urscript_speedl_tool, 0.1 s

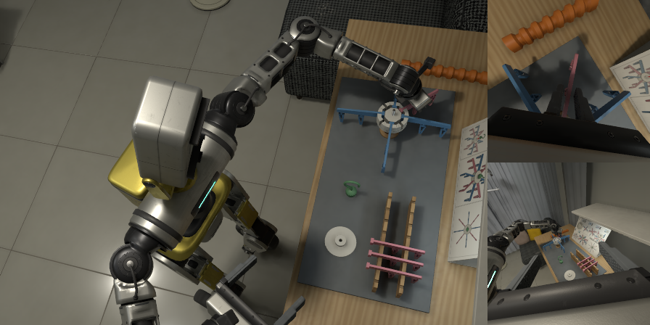R -90 930 179, 67 29 68, 73 -10 -67, 110. L 314 1343 781, 35 92 20, 50 0 -87, 22. Base. Camera 1443, -14 90 41, 99 16 0

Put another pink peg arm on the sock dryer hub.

speedl(in_tool([0.000, 0.000, 0.000, 0.00, 0.00, 0.00]), a=5) # right
rq_move(0) # right
speedl(in_tool([0.013, 0.000, -0.031, 0.00, 0.00, 0.00]), a=5) # left
rq_move(204) # left
set_base([0.000, 0.000, 0.00])
